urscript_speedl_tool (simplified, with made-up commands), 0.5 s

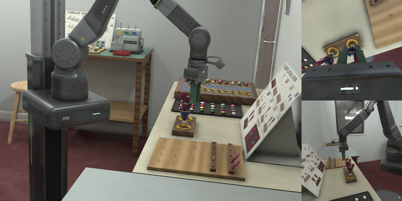R 184 413 1518, 0 100 0, -45 0 -89, 23. Base. Camera 538, 2 27 96, 100 -6 0

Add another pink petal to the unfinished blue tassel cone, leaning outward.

speedl(in_tool([0.001, -0.001, 0.024, 0.00, 0.00, 0.00]), a=5)
rq_move(214)
set_base([0.000, 0.000, 0.000])
